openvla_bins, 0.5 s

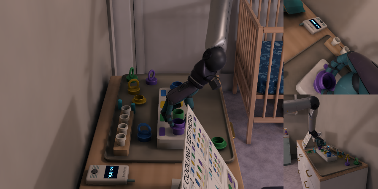R 121 87 1382, 1 88 48, -99 9 -15, 35, tips 15 21 124, 24 70 125, 6 71 125, -10 43 56, -22 42 51. Base. Camera 839, -4 -87 -48

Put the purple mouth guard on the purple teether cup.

128 122 125 128 128 128 138 127 107 131 129 143 129 128 144 130 128 127 130 128 128 128 128 128 128
